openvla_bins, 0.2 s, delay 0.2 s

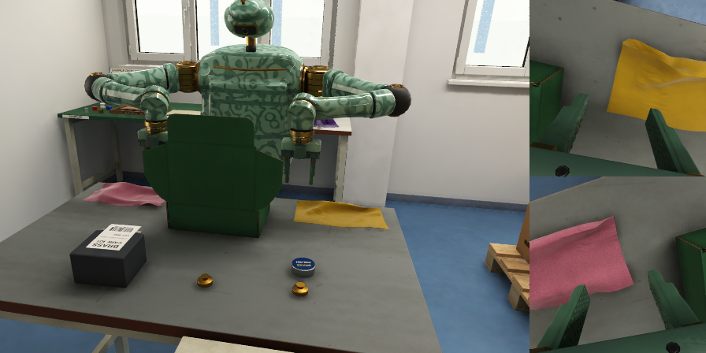R -330 -27 1226, -2 94 35, 97 10 -21, 61. L 103 8 1164, -2 94 35, 99 8 -14, 61. Base. Camera 1296, 2 -94 -34

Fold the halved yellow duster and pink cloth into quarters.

126 148 135 128 123 130 111 130 148 134 128 126 124 113 128 128 128
